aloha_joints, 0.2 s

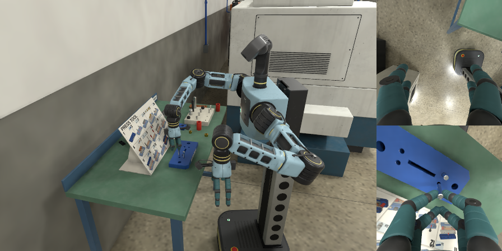R joints 100 13 -112 83 -76 70 142, 483 -5 953, -2 4 -100, -24 97 4, 3, tips 19 -8 130, 19 11 130, -19 5 130, -19 -4 130. L joints 121 110 -99 119 -89 112 -79, 299 482 1080, 0 0 -100, 0 -100 0, 112, tips 19 66 131, 19 -66 131, -19 -66 131, -19 66 131. Torso joints 736. Base. Camera 413 1210 1738, 0 -88 -47, -100 2 -3
[2.108, 1.916, -1.732, 2.083, -1.556, 1.959, -1.387, 1.00, 0.019, 0.066, 0.131, 0.019, -0.066, 0.131, -0.019, -0.066, 0.131, -0.019, 0.066, 0.131, 1.743, 0.221, -1.950, 1.441, -1.318, 1.229, 2.474, 0.03, 0.019, -0.008, 0.130, 0.019, 0.011, 0.130, -0.019, 0.005, 0.130, -0.019, -0.004, 0.130, 0.736, 0.000, 0.000, 0.000]

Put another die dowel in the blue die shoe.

[2.108, 1.915, -1.732, 2.083, -1.556, 1.960, -1.386, 1.00, 0.019, 0.066, 0.131, 0.019, -0.066, 0.131, -0.019, -0.066, 0.131, -0.019, 0.066, 0.131, 1.735, 0.226, -1.956, 1.448, -1.329, 1.212, 2.477, 0.00, 0.019, 0.016, 0.117, 0.019, -0.026, 0.103, -0.019, -0.029, 0.103, -0.019, 0.029, 0.104, 0.736, 0.000, 0.000, 0.000]
